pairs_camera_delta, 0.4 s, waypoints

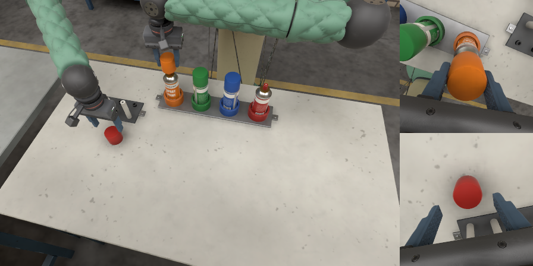R -309 -26 821, 3 53 85, -97 -19 15, 78. L -105 -235 811, 3 53 85, -100 -6 7, 49. Base. Camera 764, -3 -53 -85

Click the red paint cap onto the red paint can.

R: position x=-1 y=+21 z=+36 rotation rx=-0.5 ry=-0.2 rz=+0.1 | L: position x=-1 y=+15 z=+30 rotation rx=-0.3 ry=-0.1 rz=+0.1 grip=-10 | base forward=+0 left=+0 turn_left=+0.0
